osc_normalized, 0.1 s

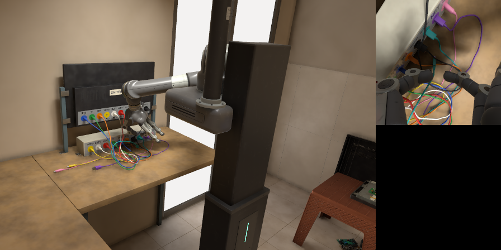R 592 -21 95, 18 -27 -95, -82 -57 1, 19, tips 0 -22 158, 30 122 159, 0 20 160, -30 122 160. Base. Camera -623 775 675, 69 -65 -33, -66 -74 8

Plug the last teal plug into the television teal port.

[0.004, 0.005, -0.041, 0.010, 0.003, -0.006, 0.75, 0.000, 0.000, 0.000, 0.000, 0.000, 0.000, 0.000, 0.000, 0.000, 0.000, 0.000, 0.000, 0.000, 0.000, 0.000]
